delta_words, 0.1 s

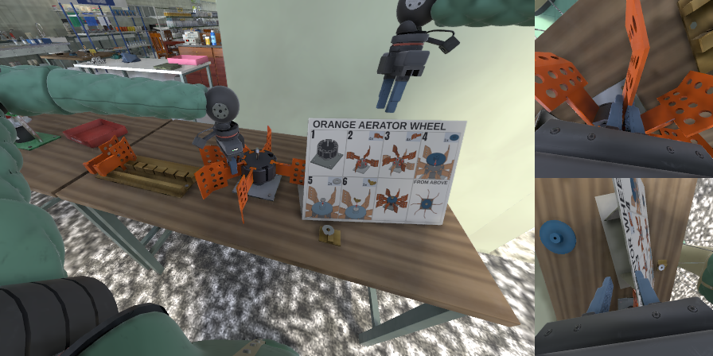R 325 177 496, 0 99 -15, -3 -15 -99, 40. L -114 370 460, 1 100 0, -48 1 88, 7. Base. Camera 475, 0 66 75, 100 0 0

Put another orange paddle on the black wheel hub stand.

R right 0 L left 1 down 8 near 1 tipaway 0 close 7 B500500500
